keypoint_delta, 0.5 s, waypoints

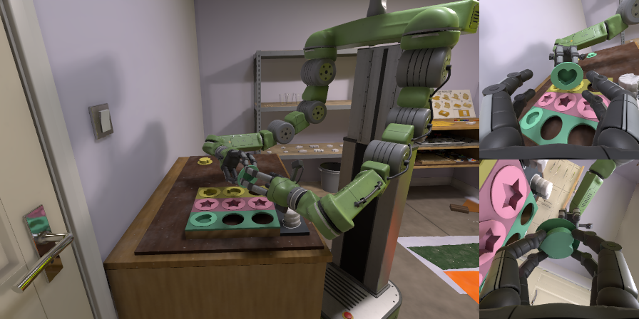R 13 302 734, 50 15 -85, 44 -89 10, 37, tips 19 -26 146, 18 27 146, -18 27 146, -18 -26 146. L 49 284 652, -53 0 85, 77 40 49, 83, tips 19 50 146, 18 -49 146, -18 -49 147, -18 49 147. Base. Camera 456, -1 33 95, 100 3 0

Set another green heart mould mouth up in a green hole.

R510497459515452496501480508t500508498i500487497m500488497r500512497 L500500500504502502496498498i500500500m500500500r500500500 B500500500
